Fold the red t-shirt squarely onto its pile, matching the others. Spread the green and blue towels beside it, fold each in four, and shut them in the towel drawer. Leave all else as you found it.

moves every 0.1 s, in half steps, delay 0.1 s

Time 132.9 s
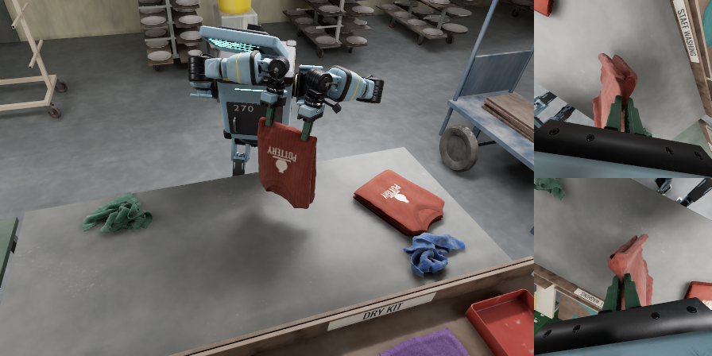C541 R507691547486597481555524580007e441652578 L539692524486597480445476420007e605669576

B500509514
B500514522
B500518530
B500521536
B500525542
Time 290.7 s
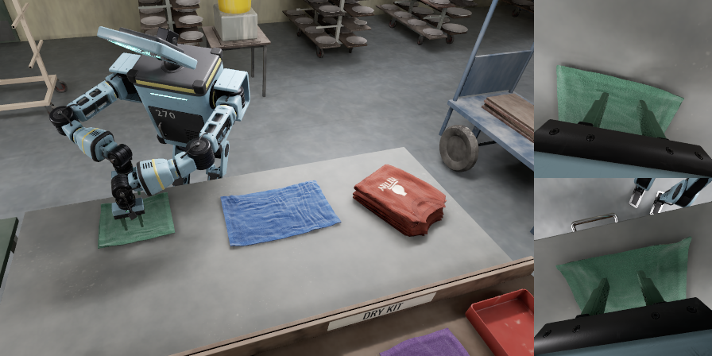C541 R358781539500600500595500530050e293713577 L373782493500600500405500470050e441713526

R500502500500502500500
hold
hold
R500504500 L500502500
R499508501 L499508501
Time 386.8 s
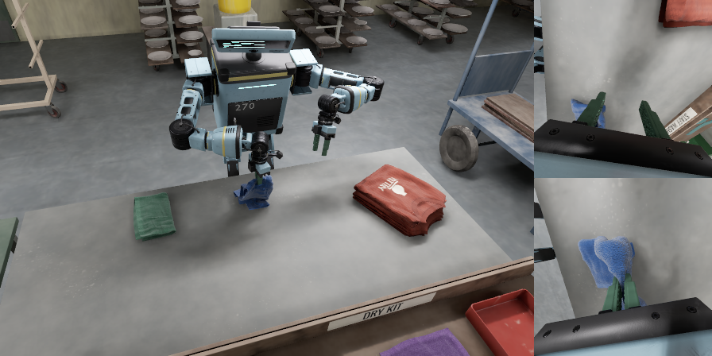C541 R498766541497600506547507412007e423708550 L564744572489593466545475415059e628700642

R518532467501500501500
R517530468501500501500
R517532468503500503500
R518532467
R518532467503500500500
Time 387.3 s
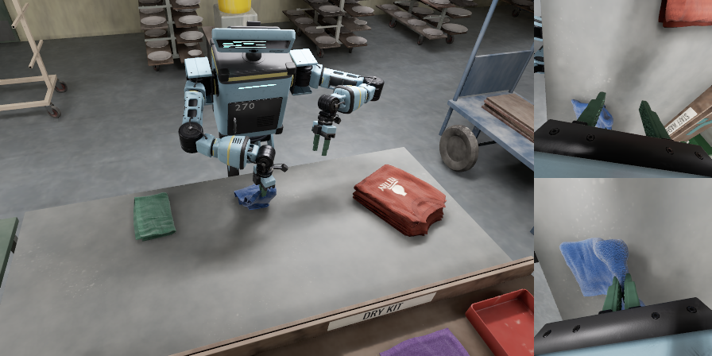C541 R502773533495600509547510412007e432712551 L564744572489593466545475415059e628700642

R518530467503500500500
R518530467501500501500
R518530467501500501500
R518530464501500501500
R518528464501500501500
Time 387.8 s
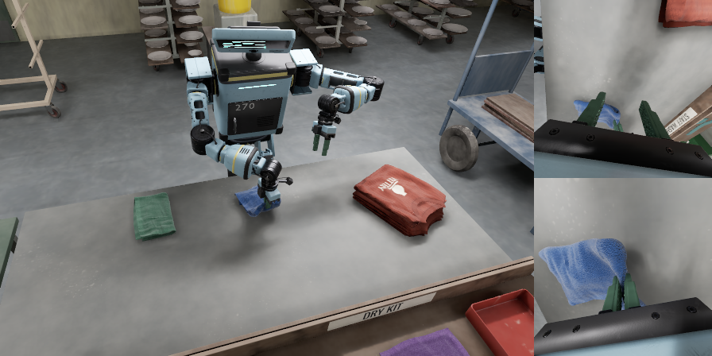C541 R508783522494599511547513412007e444716553 L564744572489593466545475415059e628700642

R516526471501500501500
R513522476
R509516480
R505508487
R503504494
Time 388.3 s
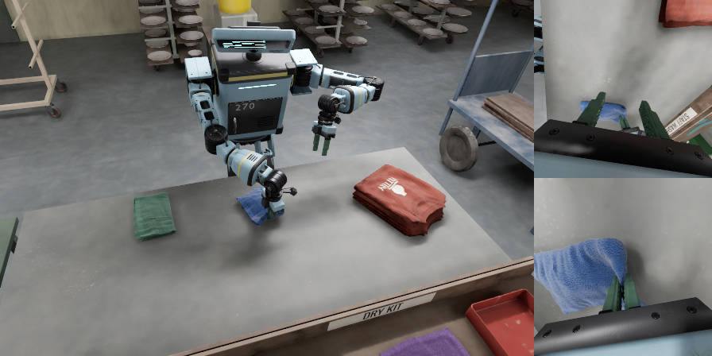C541 R511787517494599512547514413007e454718557 L564744572489593466545475415059e628700642

hold
hold
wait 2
R500500500501500501500
R501498499
hold
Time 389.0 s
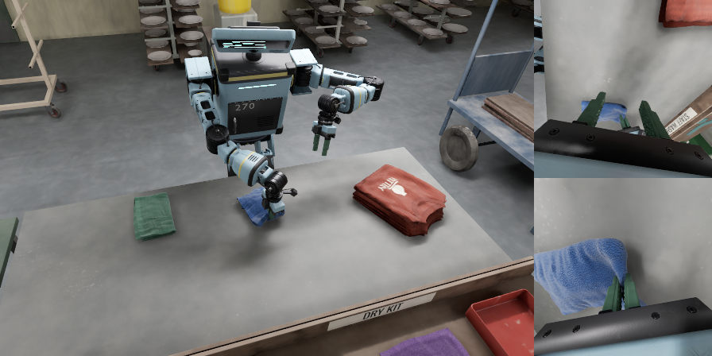C541 R511787517494599512547514413007e456718557 L564744572489593466545475415059e628700642

hold
hold
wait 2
R502500496497500500500
R503500492494500497500
R508500485492500494500
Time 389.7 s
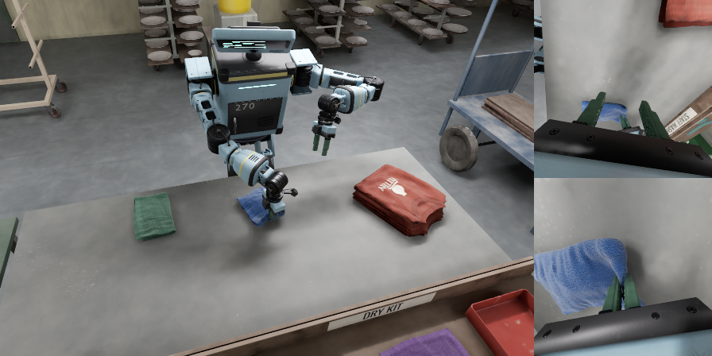C541 R512787516494599510547512412007e455718557 L564744572489593466545475415059e628700642

R512498478487500493500
R516498474483500491500e489492491
R518498469479500489500e486492491
R518500467479500489500
R518496467481500488500
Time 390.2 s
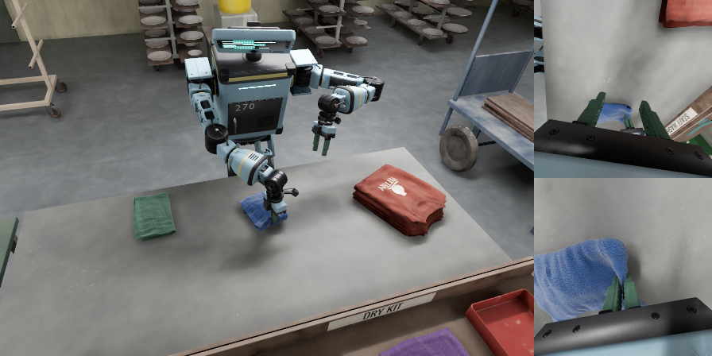C541 R515787509502600496547496412007e453716556 L564744572489593466545475415059e628700642

R515500472482500490500
R512498475483500491500
R510498482487500493500
R506500489493500496500
hold
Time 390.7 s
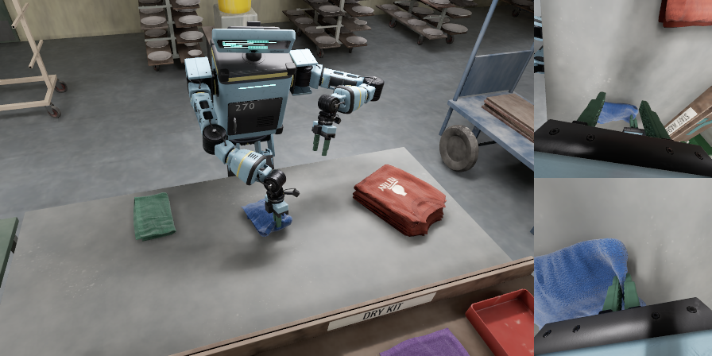C541 R518786503510598482546480413007e451717555 L564744572489593466545475415059e628700642

R501500499
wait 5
R500500500500500500511
hold
hold
hold
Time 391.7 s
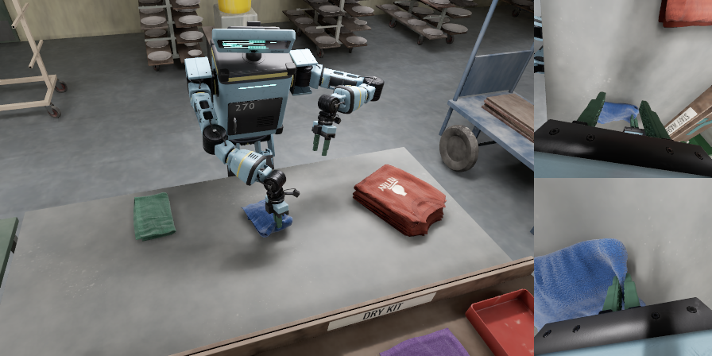C541 R519786502510598482546480414007e452717555 L564744572489593466545475415059e628700642

hold
hold
R500500500500500500511
hold
R499496501501500501500
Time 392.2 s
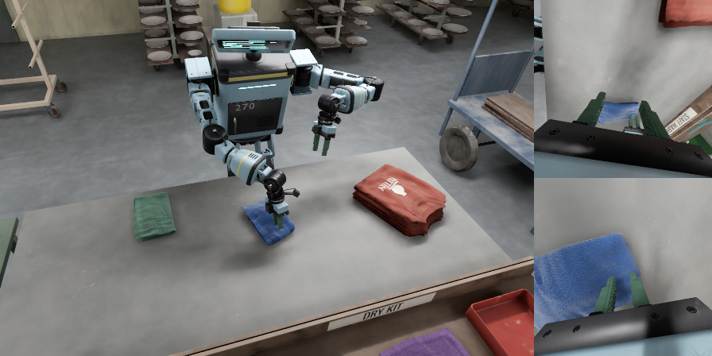C541 R519786502510598482546480414029e452717555 L564744572489593466545475415059e628700642

R498484504503500503500
R498472504504500502503
R498466504504500502500
R498464504504500502500
R497464506504500502500
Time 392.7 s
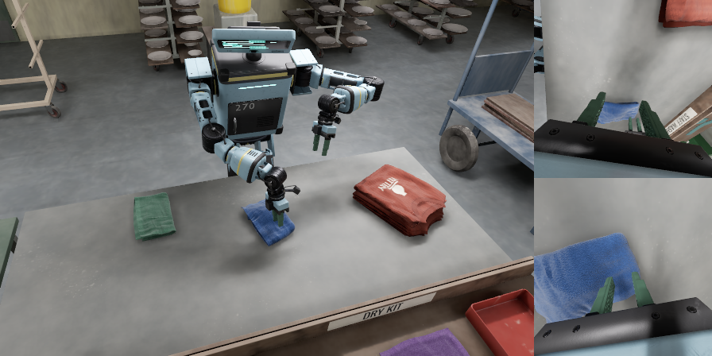C541 R518780503508599485546483413032e451713554 L564744572489593466545475415059e628700642

R497466506503500503500
R500472506503500503500
R500482503
R500490500
R500496500
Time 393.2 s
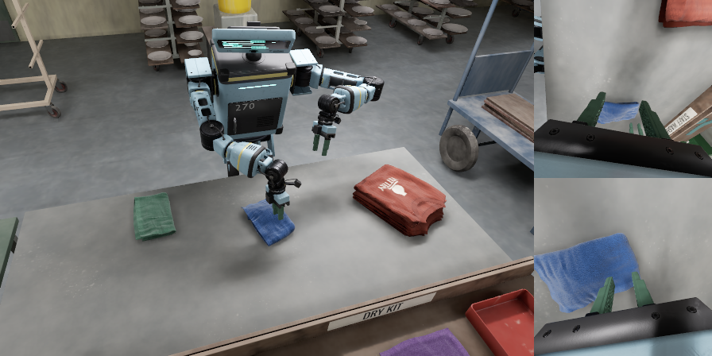C541 R518773505507599487547486413032e450710553 L564744572489593466545475415059e628700642

hold
hold
R499498501500496500503 L497500500499500499500
R494496503501492501500e490490495 L493502498
R489490505500484503500e483486494 L487504495499500499500
R483484508500474503500 L483506494
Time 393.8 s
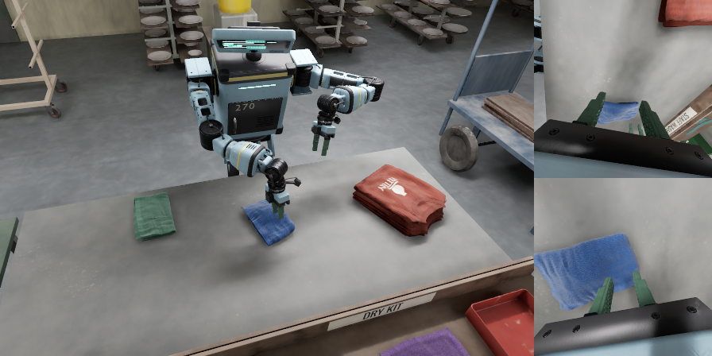C541 R517772505506599488553487416035e448709553 L562745572490593465545473415059e627700640

R480480511498468504500 L478508494497500497500
R477482513500464506503 L475510494
R477478513500462506500 L473508492497498497500
R477478513500462506500 L473508492
R475482515500462506500 L473510495499500496500
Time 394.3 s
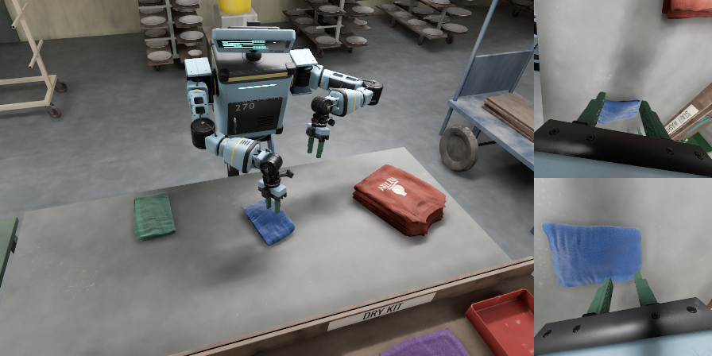C541 R511766509506599489578489439038e439706550 L555747570492593464545471416059e624702632

R478484515500464506504 L475510494
R477484513500464506500 L475510494497500497500
R477486513500462506500e473484495 L475510494
R477488516500462506500 L475508494497500497500e484500471
R477490516500464506500 L476508495
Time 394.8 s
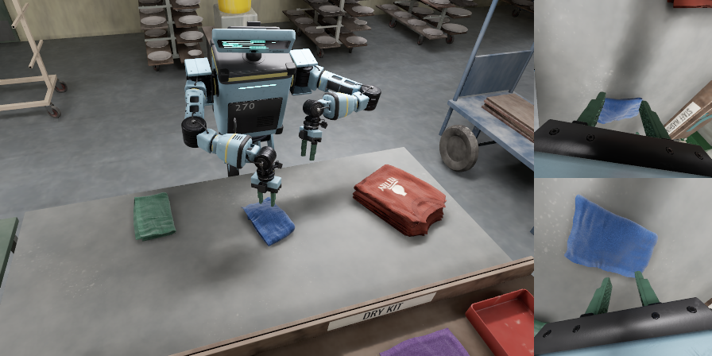C541 R505762513504599490594493467042e431702549 L549749568494592462544468416059e620704624

R477492513500464506500 L476508495497498497500
R475496515500462506504 L476510495499498496500
R475498515498462507500 L478510494499500496500
R475500515496462507500 L476510495497500497500
R475500515494464505500 L476510495497500497500
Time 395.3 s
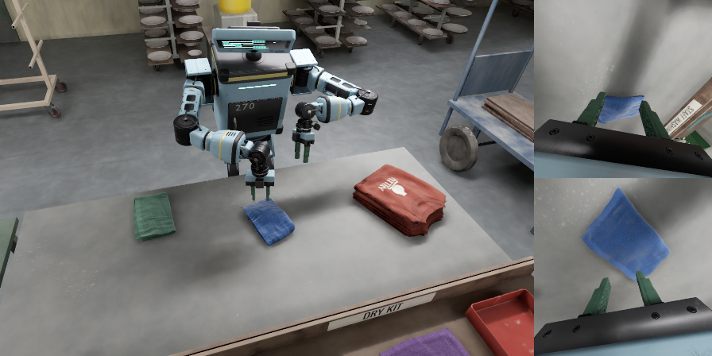C541 R498761517502600490600498502046e424701549 L542752567498592460544465417059e615705617

R475500515493464504503 L476510495497500497500
R475500515493464504500 L478508494
R474500516494462505500e469488502 L477510496497498497500
R474498516494464505500 L479510495
R474498516494464505500 L477510496497500497500
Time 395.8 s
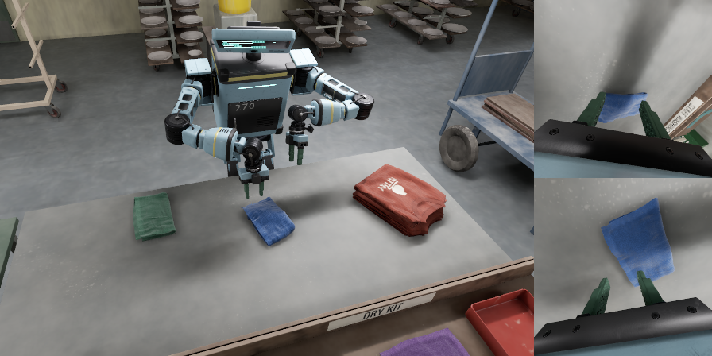C541 R491761521502599485593504537049e415699549 L536755566501591458544462418059e609708610

R475500515494464505500 L479508495499500496500
R475500515493462504504 L477510496499500496500
R477500516493462504500 L477510496497500497500
R477500516494464505500 L477510496497500497500
R480500516493464507500 L479510495497498497500
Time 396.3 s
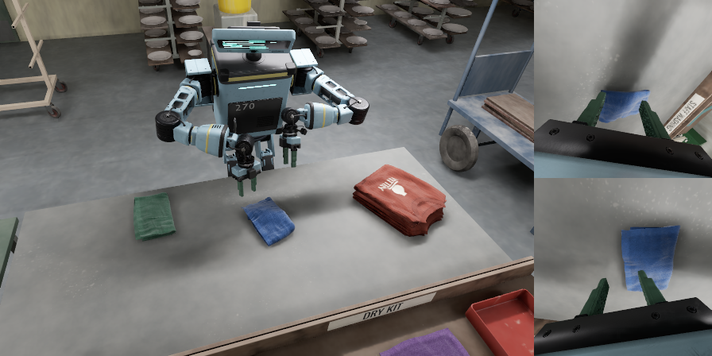C541 R484761525504598480574511567053e406698551 L530757565504590456542459419059e603710605

R483498516491464505503 L479510495e478500480
R484498518493464504500e474488508 L479510498497500497500
R484500518493462504500 L479510498497500497500
R487500518490464504500 L479510495497498497500
R488504517489466505500 L480512497499498496500
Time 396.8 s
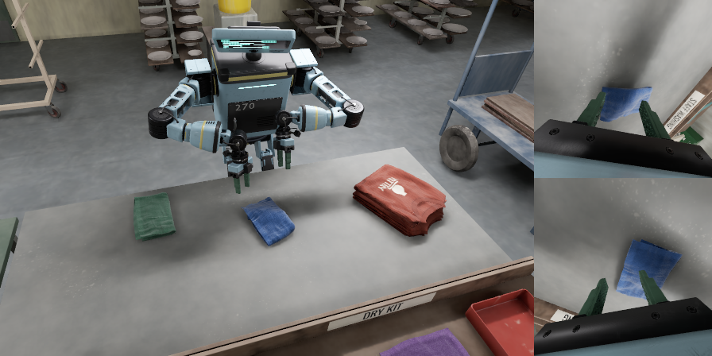C541 R480760530508596474546520587056e399697553 L524760564506589454542456421059e596711600

R490502515487464504500 L480510497497500497500
R490502515486464502503 L480510497497500497500
R491504517486466502500 L479510498497500497500
R491508517486466502500 L479510498497500497500
R491510517486466502500 L480510499497498497500
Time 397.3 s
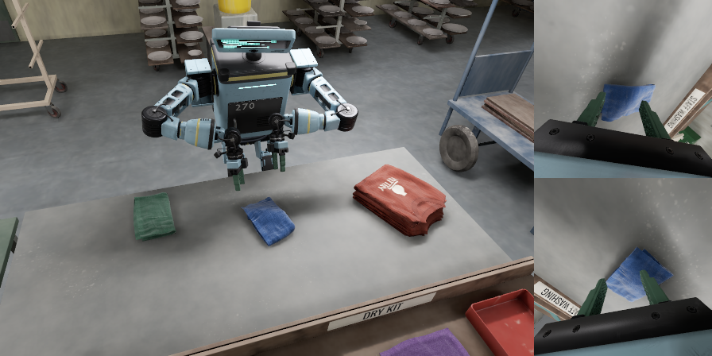C541 R477762535516592465511534593059e393697556 L518763563510587452541452422059e590713596

R491508517486464502500 L482510498497498497500
R492510518486464502500e477498511 L480512497497500497500
R492512518486466502500 L480512497497500497500
R494512517486466502500 L482512498497498497500
R494510517486466502503 L482508498496498496500
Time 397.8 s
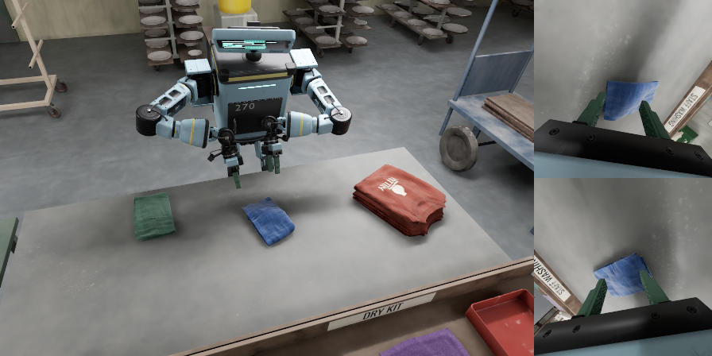C541 R475765539525588460483545588059e386698559 L513766562513586450541450424059e583716593

R495510518486468502500 L483510499
R497510514489472502500 L484508498499500499500
R498508510493482501500 L490506498500500497500
R500504506496490501500 L494504500
R500502503
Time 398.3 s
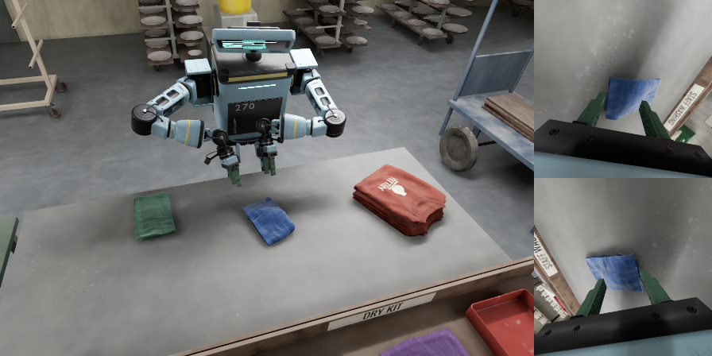C541 R474767543533585458461553576062e382699562 L509768562515585449540447425059e578717591

R500500500500498500500
hold
hold
R501502499 L499502499
R506504497503500500497 L499506496501500501500
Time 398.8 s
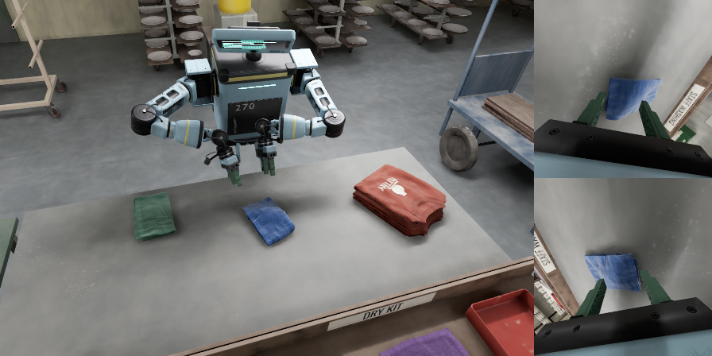C541 R474767543534585459460553575062e382699562 L509768562515585449540447425059e578717591

R511510498504500502500 L500510492503500503500
R517514495507500502500 L502514487505500506497
R520520492510500502500 L501520483507502507500
R523524492511498503496 L499524479508502509497
R526530492514498503500 L498528477510502510500
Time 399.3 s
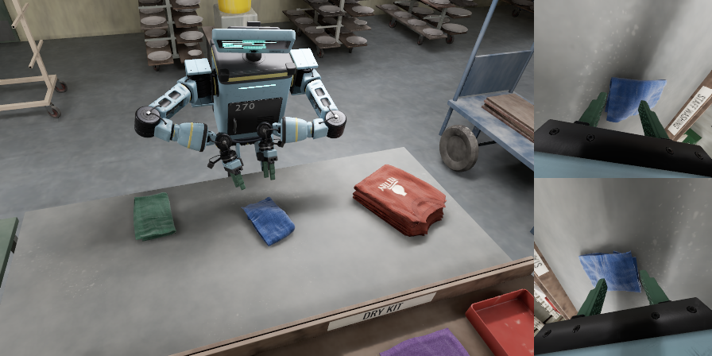C541 R478772541532588465459546578055e387700558 L509773558511588454542454422053e580719592

R527534491517498503497 L498534477511502512497
R524538491517498503500e539504483 L499538479514502512500
R521538494515500505496 L501538480514504512497
R517538495515500505500 L499540484512504513500e508512509
R513542496518498505500 L499542487512502513500
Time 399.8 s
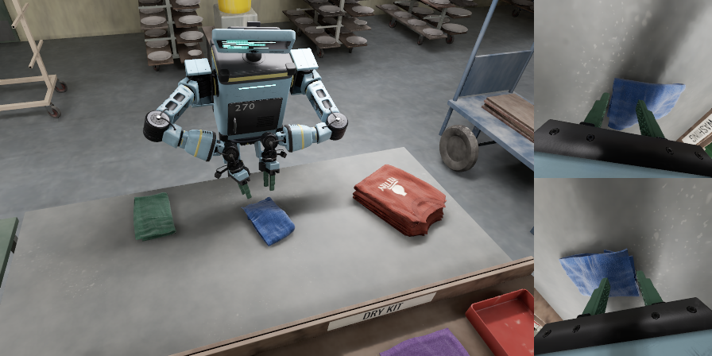C541 R485782539529593480456532584048e397703554 L509783552499594465544469416047e583724595

R509544495515498505500 L499542490512502510500
R506546495511500503500 L500544494510502507500
R502542496508500503500 L502542496507500504500
R500536497506500503497 L502536496506500503497
R500530497504500502500 L500530497503500503500
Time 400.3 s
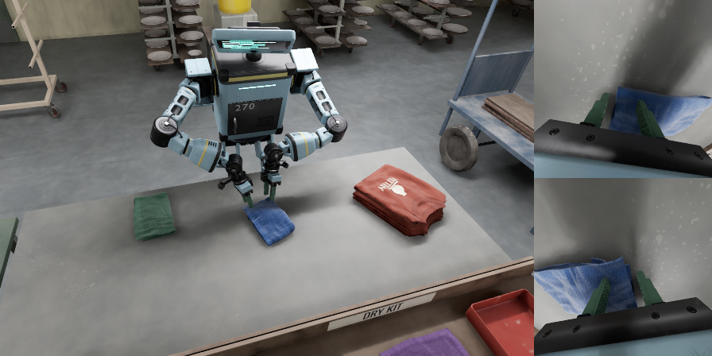C541 R486793538526596491455521587048e403708553 L509795550493596473545479413047e582729597

R501526499 L501524499503500503500
R500518500501500501500 L501518501
R500510500 L501510501
L500508500
hold
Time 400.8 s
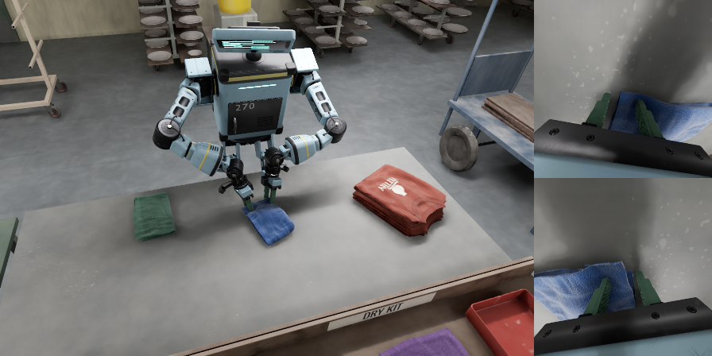C541 R487797538526596492455520587045e405710553 L509798550492596474545481413044e582730598

hold
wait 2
R500506500499500499500 L501506499499500499500
R499504499497500497493 L501506499494500497493
R500504497494500497500 L502506496492500494500
R504502496492500497494 L505506490489500494493
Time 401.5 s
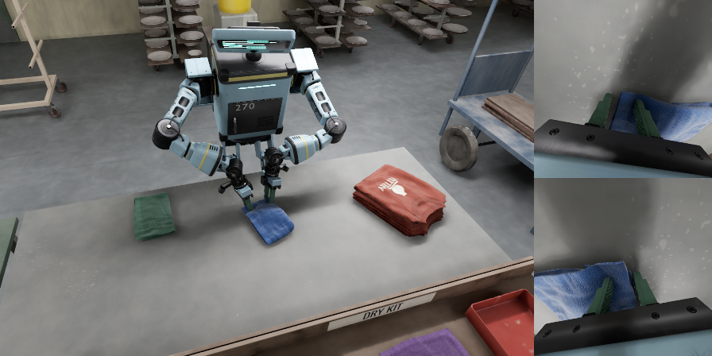C541 R486797538527596489455522586038e404710553 L508798551493596472545478413038e582731598

R504504493493500496500 L507506487490500495500
R504504493494500497495 L506506489492498497495
R503504492494500497500 L509506486493498496500
R505504490494500497495 L507506487493500496493
R506504489494500497500 L508506485492500497500
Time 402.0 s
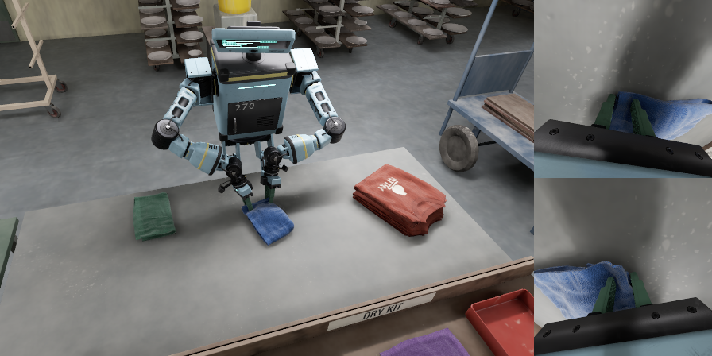C541 R487797537529594484456528585023e403711554 L510798549496594467544472415022e581731598

R506504492496500496494e503498500 L505506487492500497495
R506504489496500496500 L506506486
R506504489494500497494 L505506487494500497494
R504504493 L505506487494500497500
R504504493497500497495 L503506492496500498495
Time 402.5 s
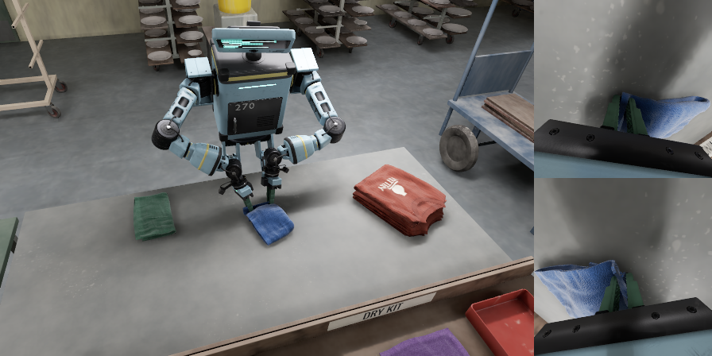C541 R488797535532593480456533584011e403711554 L511798547498593463543467416012e581731598

hold
hold
R500504497500500500495 L502506493497500500494
hold
hold
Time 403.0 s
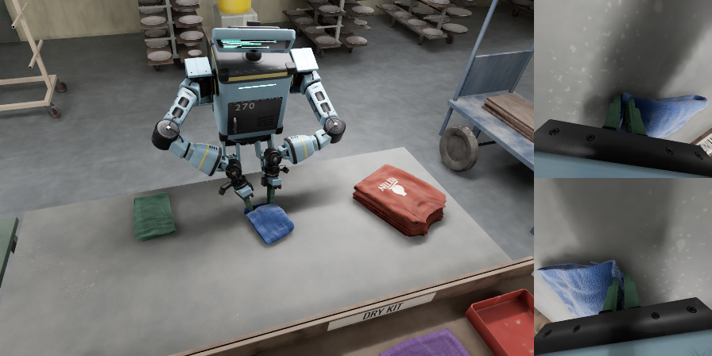C541 R489797534533592479457534583007e403712554 L511798547498592462543466416010e581731598

hold
L502506496499498499495
R499502499
L502506496500500500500
hold
hold
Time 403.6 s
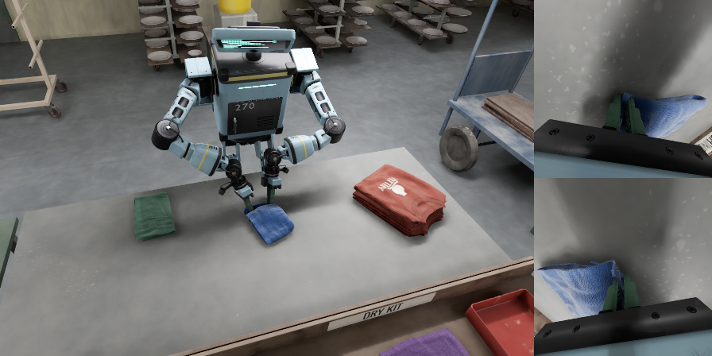C541 R489797534533592479457534583007e403712554 L511798547498592461543466417010e581731598

R499498499 L502500496
R500490497499500501500 L502492496
R502476496497500500500 L502478496499500499500
R503462497 L503464497e506476492
R502454496499500499500 L504454496497500497500e507470490
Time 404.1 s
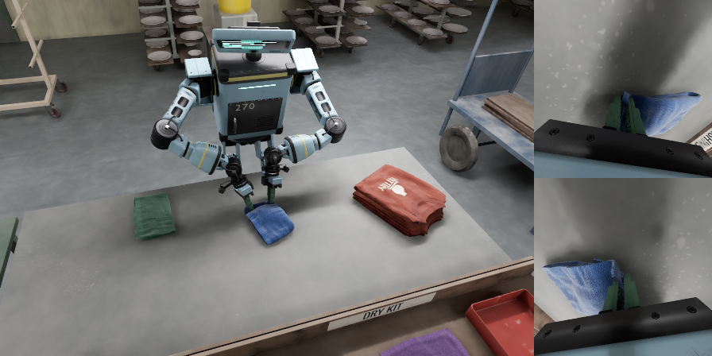C541 R489791533533592478457536583007e402709554 L511792546499592460543464417009e582728597

R503452494497500497500 L504450496496500498500e509472492
R504450493496502498500 L504450493496500498500
R504450493494502497500 L505448490494500497500
R505448490493502496500 L506448489493502496500
R505448487492502497500 L507450487493502496500
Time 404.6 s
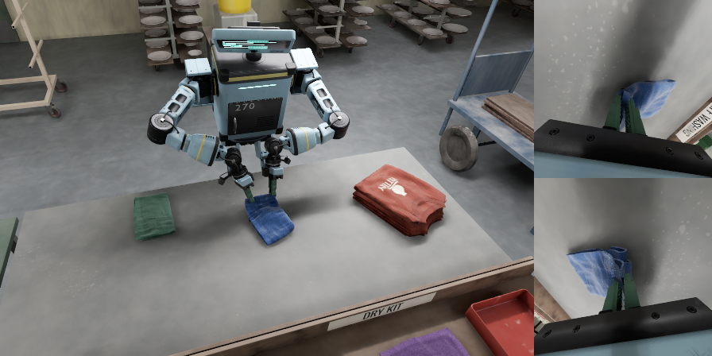C541 R490777531535589473459541581006e399703554 L513778543501589455541459419009e584721595

R506450486492502497500 L508450485493502496500
R508450485490502495500e494474500 L509450483492502494500
R508450485490502495500 L508450482490502495500
R508450485493502496500 L508450485492500497500
R508448485493502496500 L508448485492500497500
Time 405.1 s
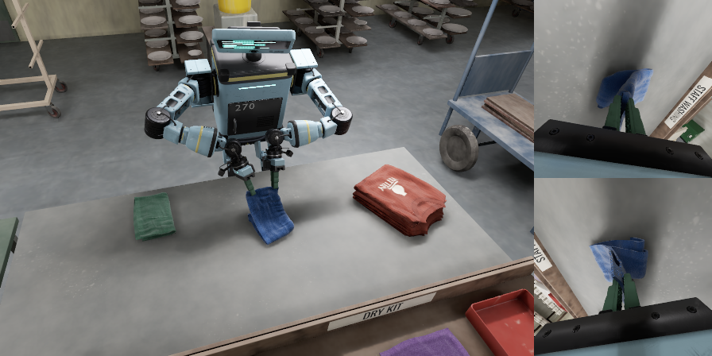C541 R492763527538585465462549578006e397696554 L515764539504585448539451422009e586714593

R506448486490502495500 L508450485492502494500e504466496
R506448489490502495500 L507448487492502494500e504464496
R506448492492502497500 L507448490490502495500e506468497
R506448495492502497500 L506450495490502495500
R504446496490502495490 L506446497490502495500
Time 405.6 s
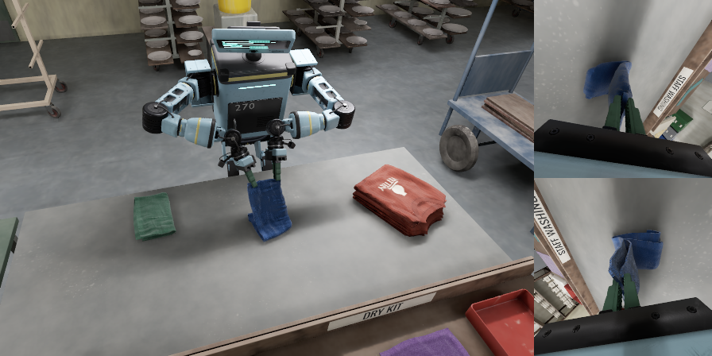C541 R493750525540581458465556575006e396691554 L517751536506581441535443426009e587705592

R503446497492502494500 L504446499492502497500
R503446500492502494500 L504448499492502497500
R504448502490504495500e498474504 L506446500490502495500
R504446502489504497500 L504446502492502494500
R503446503490502495500 L504446502492502494500
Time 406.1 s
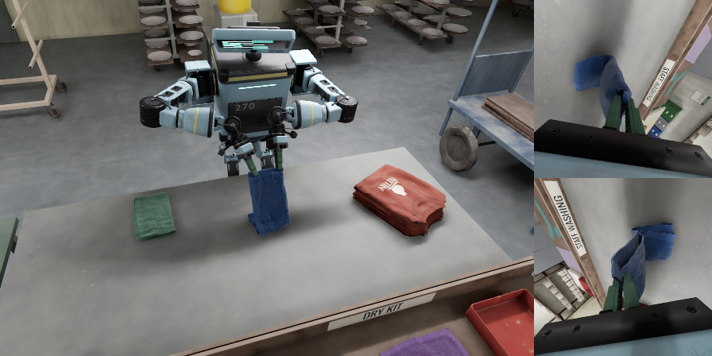C541 R494735525543575450469564570006e395684556 L518736536508575434531435430009e588697593

R503448503490502495500 L504448502492502497500
R503446503490504495500 L504446502492502497500
R504444504490504495500 L506448503490502495500
R503446506492502497500 L504446502490504495500e507466504
R503446506490502495500e500472506 L504446502490504495500e505464506
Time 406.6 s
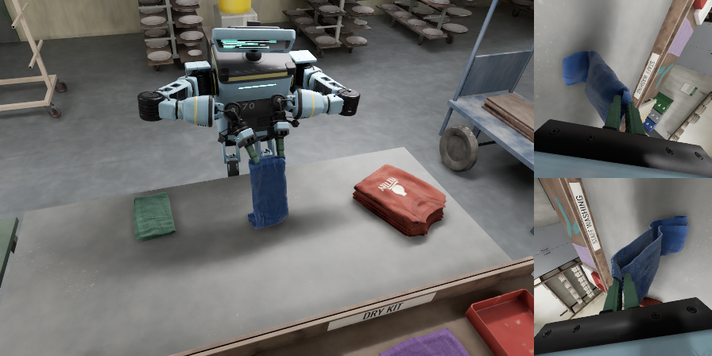C541 R495719527544568442474572564006e394679557 L519720536509568427526428436009e590689594

R501448504490504495500 L503448503490502495500
R503446506490504495500 L503446503490502495500
R501448507492502497500 L504448504492502497500
R501444507492502497500 L504446504492502497500
R501448507492502497500 L503448506492502497500
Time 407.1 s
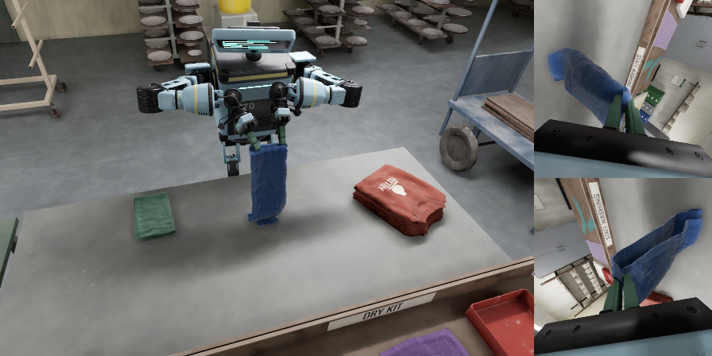C541 R496705528545562436477577559006e394672559 L520706537509562422522422441009e591682595

R501446510492502497500 L503446509492502497500
R500448511492502497500e502468511 L501448510493502496500
R500446511492504497500 L500448511492502497500
R500448514492504497500 L500448511493502498500
R500448514492502497500 L501450513493500498500e501468510
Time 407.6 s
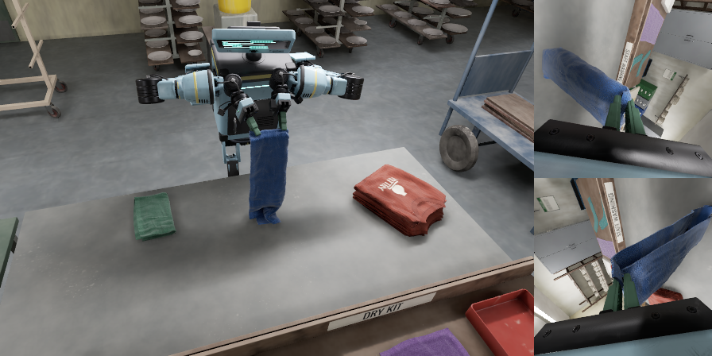C541 R496691531545556430481582554006e395665561 L520692540509556417519418447009e591675597

R498448516492502497500 L500448514492500497500
R499448517492502497500 L498450516493502496500
R498448518492502497500 L498448518493502496500
R497450517492502497500 L499450517492502497500
R498454516492502497500 L498456516493502498500
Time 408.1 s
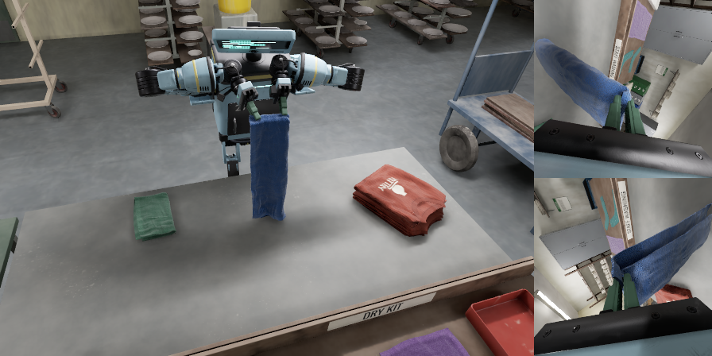C541 R495676537545549425484587547006e395659564 L520677545509548413515413453009e590666600

R500462514493502498500 L500464514496502498500
R498474510496502498500e500480511 L500474508496502498500
R500484506496502498500 L500482506
R499492501
hold
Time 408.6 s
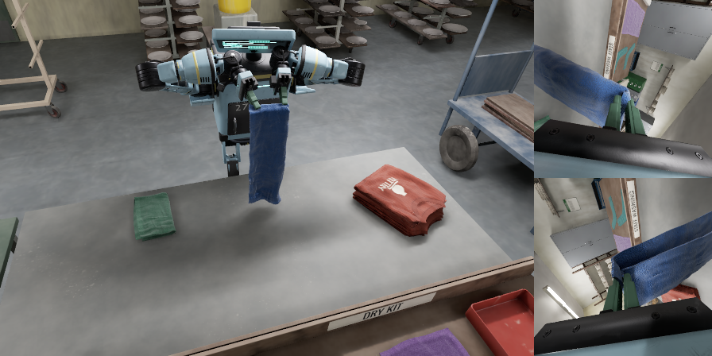C541 R495670539544546423486588544005e396655566 L520671547508546412514412455009e590663601

hold
hold
hold
hold
hold
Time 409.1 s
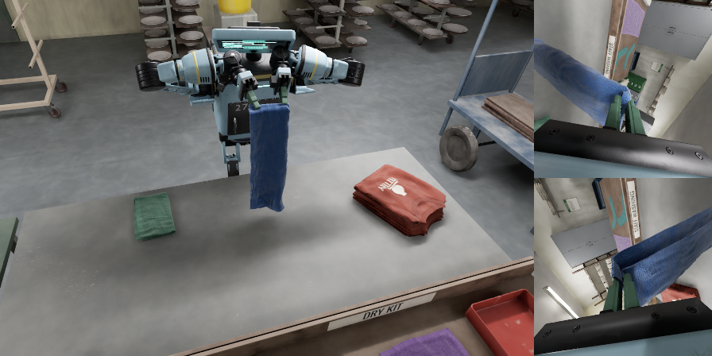C541 R495670539544546423486588544005e396655566 L520672547508546412514412455009e590663601

R500500500
hold
hold
hold
hold
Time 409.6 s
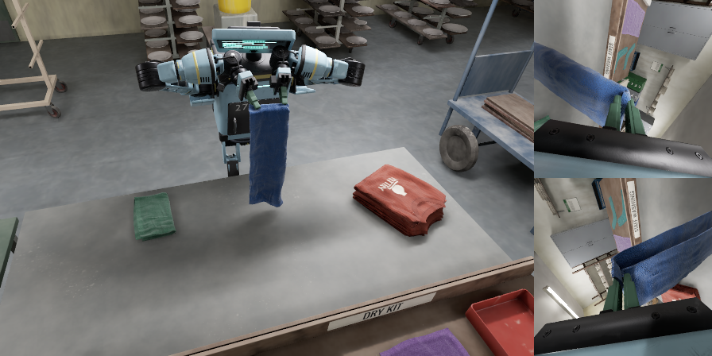C541 R495670539544546423486588545005e396655566 L520672547508546412514412455009e590663601

hold
hold
hold
hold
hold
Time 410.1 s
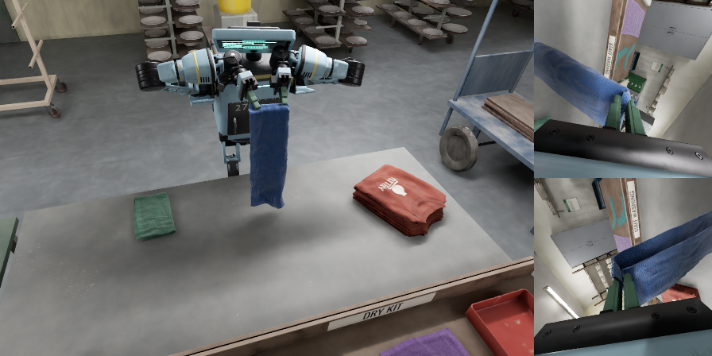C541 R495670539544546423486588545005e396655566 L520672547508546412514412455009e590663601

hold
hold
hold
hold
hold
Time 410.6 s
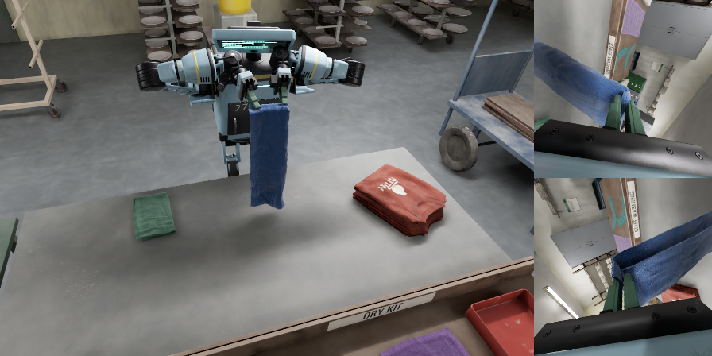C541 R495670539544546423486588545005e396655566 L520672547508546412514412455009e590663601

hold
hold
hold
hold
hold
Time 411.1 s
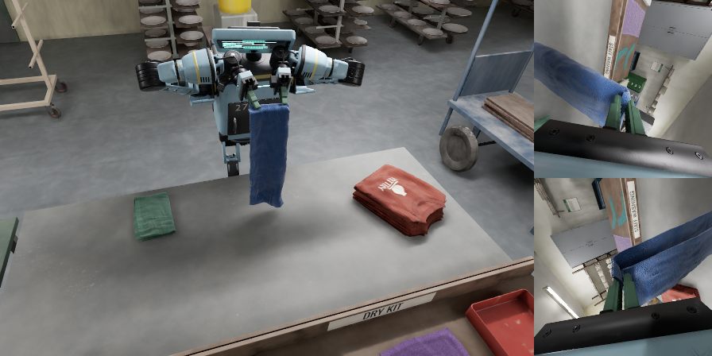C541 R495670539544546423486588545005e396655566 L520672547508546412514412455009e590663601

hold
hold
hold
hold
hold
